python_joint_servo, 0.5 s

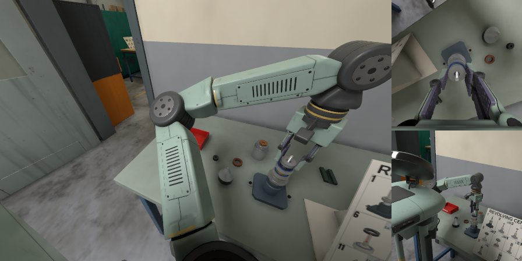R joints -45 110 58 114 57 109 127, 568 -109 183, 0 0 -100, 45 89 0, 36. Torso joints 598. Base. Camera 234 36 480, 71 33 -62, 42 -91 0
arm.servo_j([-0.793, 1.916, 1.011, 1.994, 0.999, 1.895, 2.216])
arm.gripper.move(0.036)
torso.move(0.598)
base.move(0.000, 0.000, 0.000)

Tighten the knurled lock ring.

arm.servo_j([-0.761, 1.874, 0.985, 1.995, 1.022, 1.939, 2.804])
arm.gripper.move(0.024)
torso.move(0.600)
